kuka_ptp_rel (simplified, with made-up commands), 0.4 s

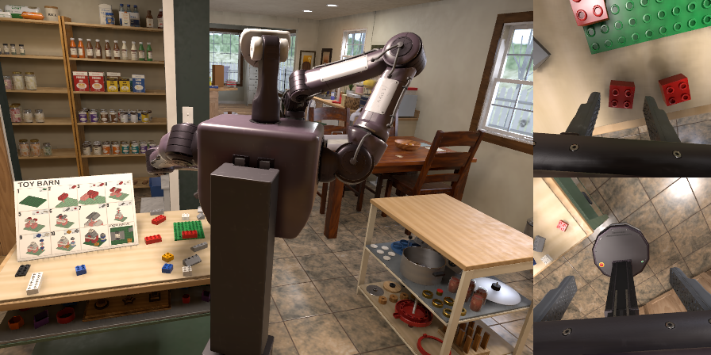R joints 158 22 -113 127 -51 52 -159, 306 -33 447, 0 0 -100, 0 -100 0, 110. L joints 56 44 -71 69 -75 -20 30, 519 303 56, 1 0 -100, 98 20 1, 50. Torso joints 887. Base. Camera -807 -198 789, 92 20 -33, 23 -97 5

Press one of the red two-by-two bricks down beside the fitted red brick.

R: PTP_REL {A1 0.02, A2 -0.02, A3 0.13, A4 0.07, A5 0.02, A6 0.01, A7 0.17}
L: PTP_REL {A1 -1.48, A2 -1.67, A3 -0.91, A4 -3.37, A5 3.07, A6 0.12, A7 -2.66}
L: GRIP(10.5)
